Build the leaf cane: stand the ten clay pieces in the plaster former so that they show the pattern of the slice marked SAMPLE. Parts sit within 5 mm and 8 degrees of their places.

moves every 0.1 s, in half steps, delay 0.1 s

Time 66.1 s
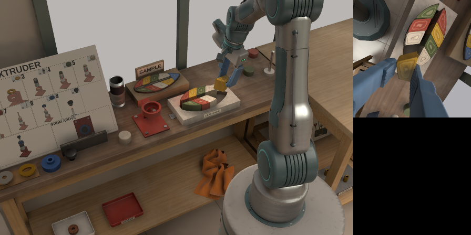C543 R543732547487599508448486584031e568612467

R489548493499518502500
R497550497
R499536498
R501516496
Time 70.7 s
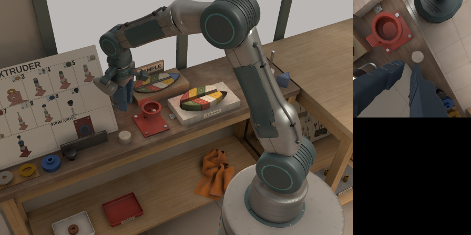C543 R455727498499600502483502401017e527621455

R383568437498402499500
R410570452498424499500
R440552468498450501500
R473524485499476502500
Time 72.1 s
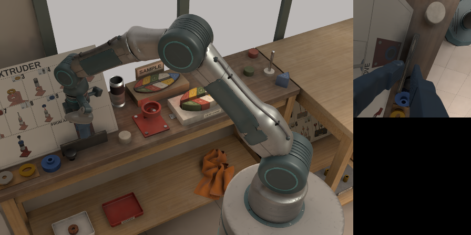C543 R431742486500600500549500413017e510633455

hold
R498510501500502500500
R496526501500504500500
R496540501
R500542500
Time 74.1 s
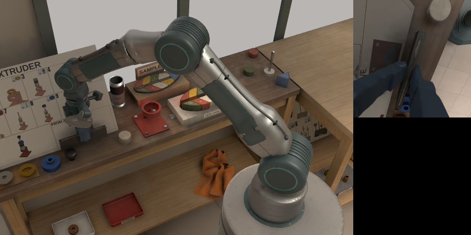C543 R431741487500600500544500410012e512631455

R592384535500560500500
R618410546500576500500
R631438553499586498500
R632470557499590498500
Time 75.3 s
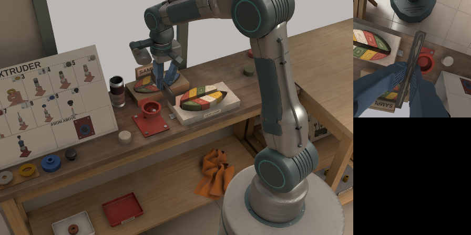C543 R497718524499600500406499466012e552612459

R594500603501590498500
R587502610501590498500
R584508613501592498500
R579530618501592498500
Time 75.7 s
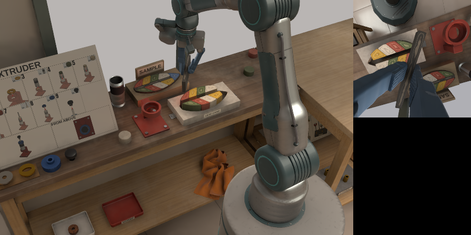C543 R515718545499600499404500528012e555615471

R578556621501590498500
R575586624501588498500
R570604621503586497500
R556612602504572499500
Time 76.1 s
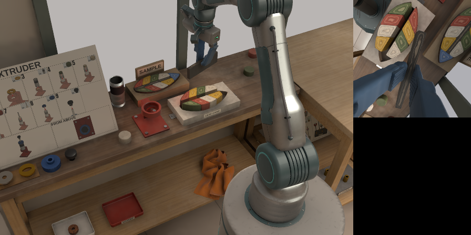C543 R530731570500600498439501579012e557628492

R542606577504556499500
R525580543504532499500
R511552516
R501522502502502499500
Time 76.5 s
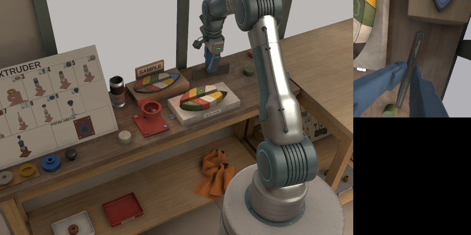C543 R537750584500600499468501595012e557639504

hold
hold
hold
hold
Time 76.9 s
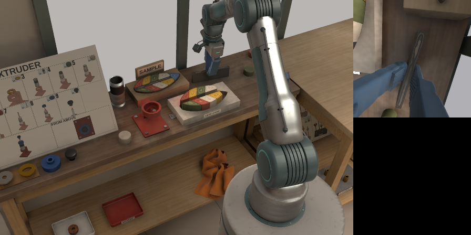C543 R537752584500600499468500595012e557640504

hold
R499500496
R498500494
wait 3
R499500498500500500510
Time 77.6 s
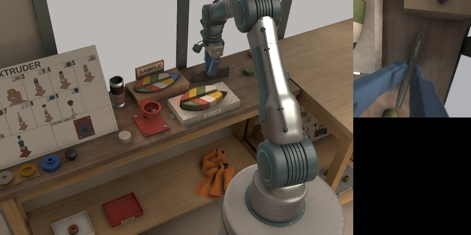C543 R537752584500600500468500595012e557640504

R498500499500500500508
hold
R498494499
R500472500
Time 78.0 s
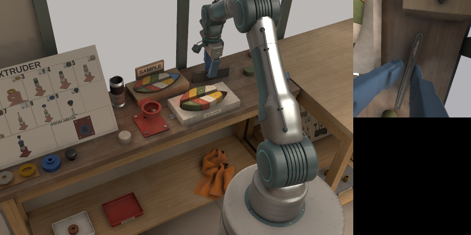C543 R536752584500600499468501595020e557640504

R502450499
R513434502
R527432507
R557456516500500500503
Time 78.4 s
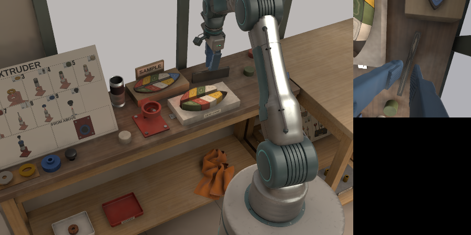C543 R539741585500600500468500595020e559636501

R578486525
R576510523
R555514517
R527508507
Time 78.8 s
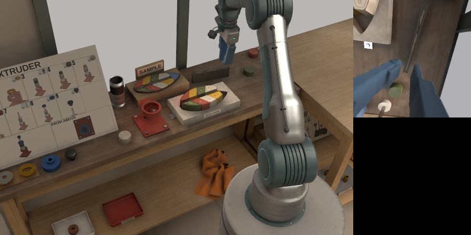C543 R552741590500600499468500595023e565638504

hold
R501496498
hold
hold
hold
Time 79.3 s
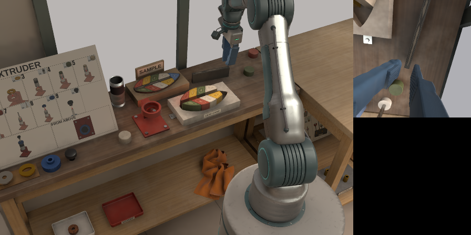C543 R554742590500600500468500595023e566638504

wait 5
R503508495500502500500
R504524493502504499500
R502542493
R501548496
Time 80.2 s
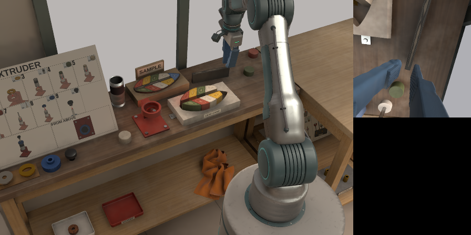C543 R554746589500600500470500595023e566639505

R499540498
R501526498501500502477
R501508496
R502500493
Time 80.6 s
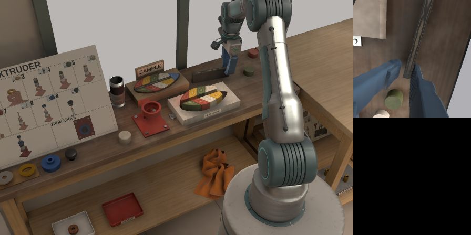C543 R554753589500600500470500595021e566642507

R500496494
hold
hold
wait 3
R501474498
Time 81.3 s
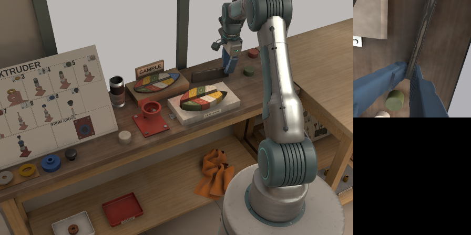C543 R554753589499600500470499595012e566641507

R501448496
R498416488
R493402471500498500500
R485418438500492500500
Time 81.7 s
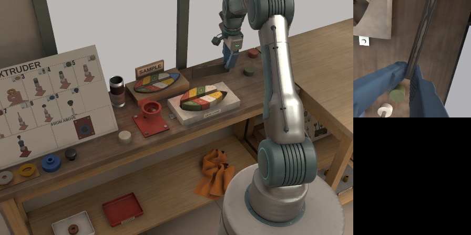C543 R554742588500600501470499595012e566634501

R480448404498486501500
R476478378498484501500
R474490370498484501500
R478502384498484501500
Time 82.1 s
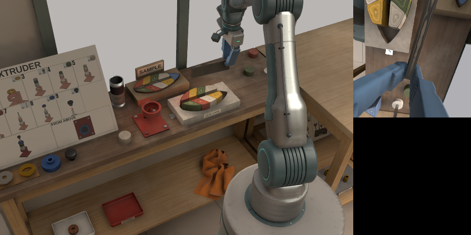C543 R550733568500600501461499592011e565621484

R482510411498488501500
R491516448498494501500
R495518476
R500510492
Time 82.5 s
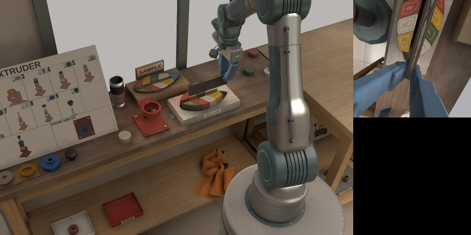C543 R547736553500600501455499589011e565617477

hold
R501496498499498502500
hold
R499496498
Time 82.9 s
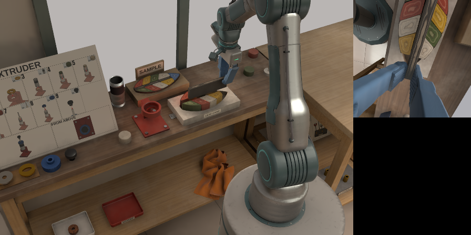C543 R547737553500600500454500589011e565617478

hold
hold
hold
R501502498499500502500
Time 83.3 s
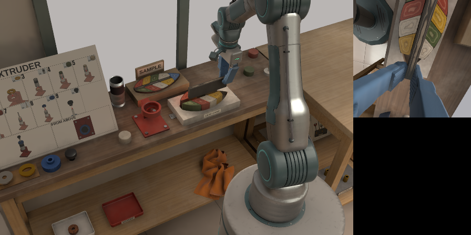C543 R547737553500600500454500589011e565617478

R501506498497500505500
R499510498498500507500
R499508498498500507500
R499508498498500507500
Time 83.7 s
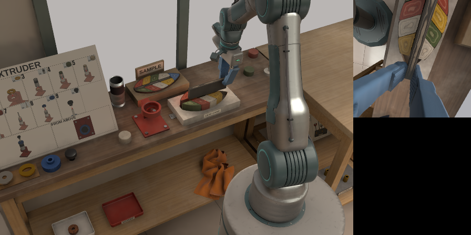C543 R547739553496600499454499589011e565618479

R501508498496500507500
R501508498
R499508498497500505500
R499508496
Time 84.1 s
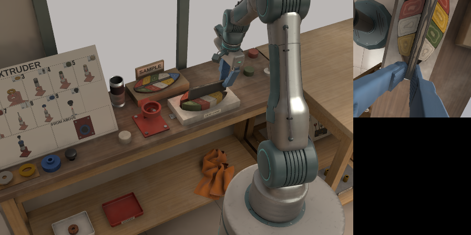C543 R547742553493600496454500589011e566619482

R499510496
R501510498
R499508498
R501508498
